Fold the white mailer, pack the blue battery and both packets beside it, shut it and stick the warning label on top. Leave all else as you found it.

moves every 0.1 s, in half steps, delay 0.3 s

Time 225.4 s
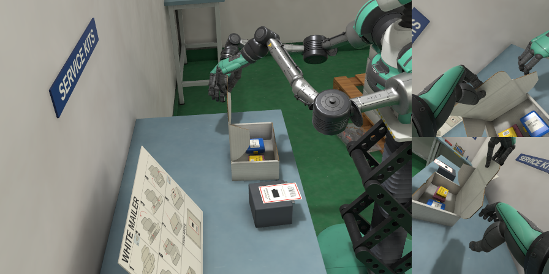C534 R503711631487594469465466413070t515504624i521589626m504589625r488590622l473591609e598689678 L503677588486599501598514486000t516459624i521448625m507449625r487450622l472450609e569660511

R570498454500536500500
R562498443497538500500
R553498434497540500500
R538500429500540500500
R517498423500542500500i502500500
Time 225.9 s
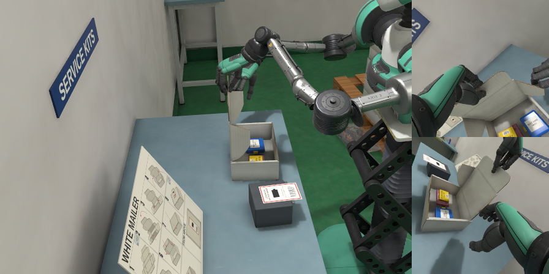C534 R522711625478594475440467427070t515504624i520589626m504589625r488590622l473591609e621692690 L504677589486599501598514486000t516460624i521449625m508449625r487451622l472451609e569660511

R497498421499544501500
R480498427499546501500 Lt505459475m497513492r503508496l501502499
R469500433500548500500
R455500439500548500500i499501500
R456498451500538500500 Li498522488m501512493r501508496l502502499
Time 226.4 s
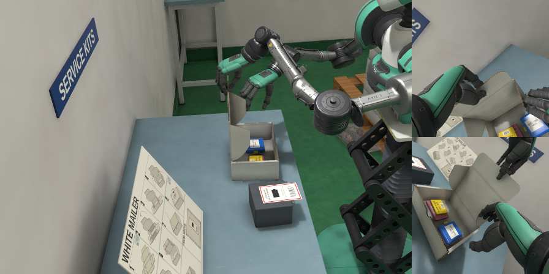C534 R528710606470594484417466456069t515504624i522588626m504589625r488590622l473591609e619704677 L504677589486599501598514486000t516460624i521448625m508449625r487451622l472451609e569660511

R474498473500520500500
Rm501502500
R497500500m501503500
R506500508501494496500
R531496526504480487500m500504500
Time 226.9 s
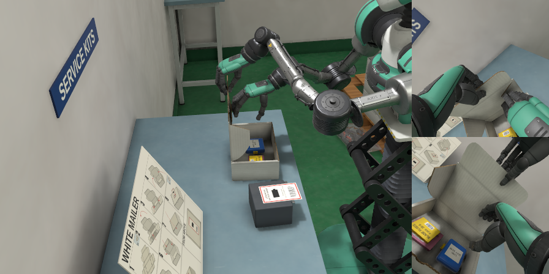C534 R520710595466594494408465484069t515504624i521589626m504587625r488590622l473591609e611711659 L503677588486599501598514486000t516460624i521448625m502450625r488451622l473451609e569660511

R552490541508470480500 Lt505460475m503511494l500501500
R567486540509470476500
R571484533510476471500
R573484527512482470500m500501499
R563484520512488473500m500499500
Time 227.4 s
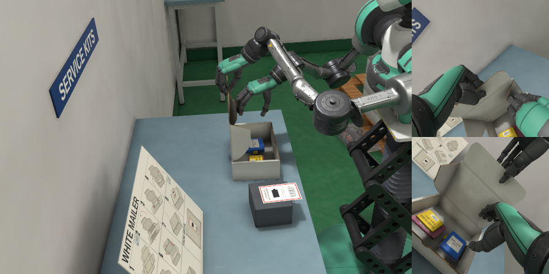C534 R528709601476597493408475469071t515504624i521589626m504590625r488590622l473591609e613707669 L503677589486599501598514486000t516460624i521448625m501450625r488451622l472451609e569660511

R533490512 Lt504460476m504512493
R510496504501498493500m500498500
hold
hold
hold
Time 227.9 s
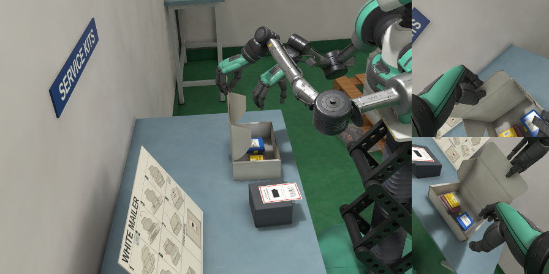C534 R543706606496600498409495458071t515504624i521589626m504590625r488590622l473591609e612704673 L504677589486599501598514486000t516460624i521448625m501450625r488451622l472451609e569660511

hold
R498508514490514496500
R497518530477526492500
R497522538473532491500
R499520540473534491500 Lt503460476m504513492r501508496l499501499
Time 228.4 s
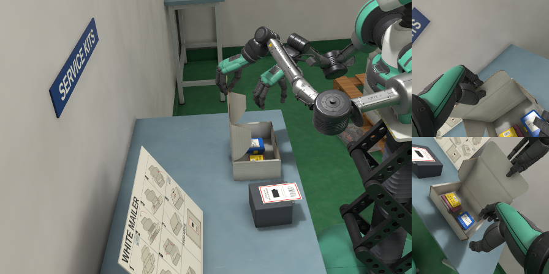C534 R543706607498600496408496461070t515504624i521589626m504589625r488590622l473591609e613704673 L504677589486599501598514486000t516460624i521448625m502450625r488451622l472451609e569660511

R499520537471534493500
R497522535471532493500
R496522534473530491500
R491522530477528492500
R475524515486520495500
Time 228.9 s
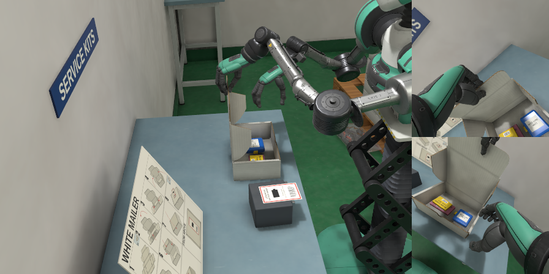C534 R542712616500595470400497491070t515504624i521589626m504589625r488590622l473591609e628709674 L504677589486599501598514486000t515460624i521448625m502450625r486452622l471451609e569660511

R457526499491510497500
R446526488
R447526481 Lt503460476r503509496l501501500
R461528477
R476530475
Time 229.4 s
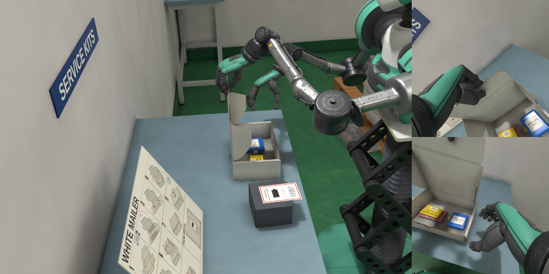C534 R534718618499590457400502506070t515504624i521589626m504589625r488590622l473591609e629712670 L504677589486599501598514486000t515460624i521448625m502450625r486452622l471451609e569660511

R489532482
R497528492
R500518497
hold
hold
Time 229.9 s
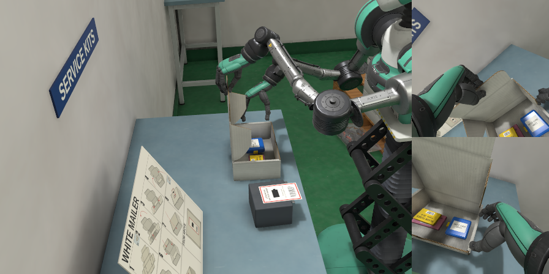C534 R528726613499591458400502506071t516504624i521589626m504589625r488590622l473591609e625713666 L504677589486599501598514486000t515460624i521448625m502450625r487452622l472452609e569660511

R501514499 L516508501501498514500
R501520499 L535508500500496530500e509514467
Rt498502501 L545510498500494535500t502460477m503514492r502510494l500501500e510516466
Rt497502501 L542512498501494537500e510518471
Rt496502501 L538512497501494537500
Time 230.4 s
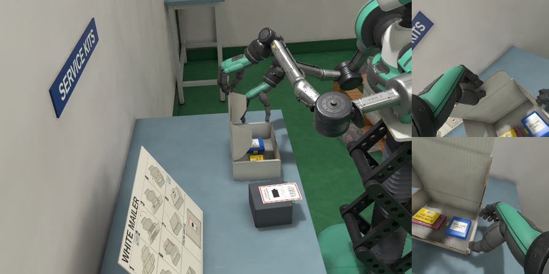C534 R528726614499591457400502506071t517503624i521589626m504589625r488590622l473591609e625713666 L506677589479598501597521487000t515460624i521448625m502450625r487452622l472451609e570661509

R500518494501502501500t495502500 L532514497501494537500t502460476m501512493r503510495
L524516498501496537500
Rt494502500 L517518497501498537500
Rt494503500 L513522498501498537500i498521489m500511494l502503499
L508526497500496538500e507518495
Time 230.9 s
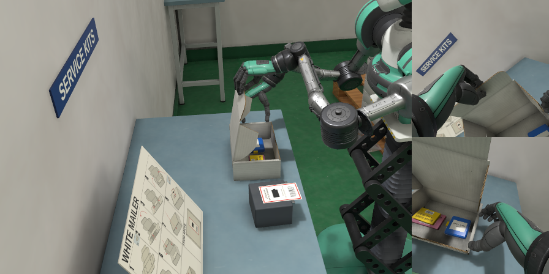C534 R528726614500590457400503507071t517503625i521589626m504589625r488590622l473591609e625713666 L515678588447585500584553490000t515460624i521449625m505450625r487451622l471450610e572665502

L506530497501496537500
R500520497t494502500 L500534497501498537500t501461477m498510495r502511493l502505498
L497538497501498537500
L496542496501498537500
L493542496503498535500i499522488m500513492r504511494l503503499e505524513
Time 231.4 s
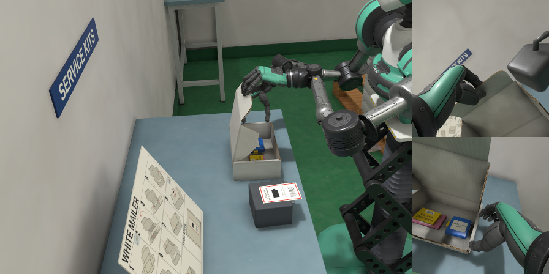C534 R529726613500590457400503507070t516504624i521589626m504589625r488590622l473591609e625713666 L519681588419559500559580490000t515460624i520448625m507449626r487450622l471449610e575671500

Rt493502500 L491540495503498535500e502520515
L490538496501498537500l502500499
L487538496501498537500i499522489r503510494l500500499
L484536496500500535500
L484534496501500531500
